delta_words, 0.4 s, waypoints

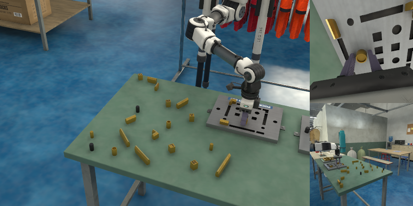R 381 894 1160, -1 100 0, 37 0 93, 34. Base. Camera 927, 1 57 82, 100 -1 0

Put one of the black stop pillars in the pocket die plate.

R left 1 up 12 close 1 B500500500
